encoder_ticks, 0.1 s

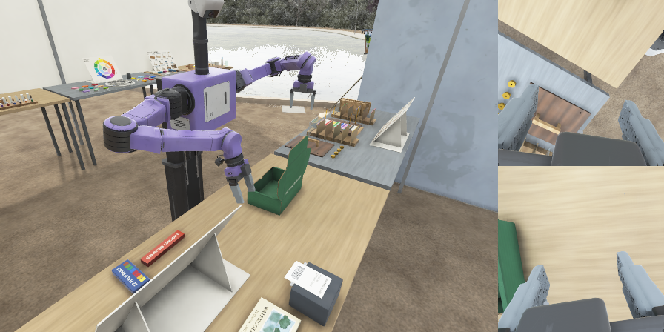R joints 87 81 79 133 -94 -81 81, 438 -281 940, 35 0 -94, 1 -100 0, 76. L joints 123 71 76 116 -30 -124 14, 429 298 1126, 0 0 -100, -97 -26 0, 90. Torso joints 792. Base. Camera 833 -1007 1514, -41 77 -48, 88 48 3
3037,2966,2947,3560,976,1126,2967,76,3443,2855,2908,3365,1707,634,2202,90,792,0,0,2048

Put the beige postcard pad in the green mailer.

3037,2967,2947,3560,976,1128,2965,76,3443,2853,2908,3365,1707,634,2203,90,792,0,0,2039
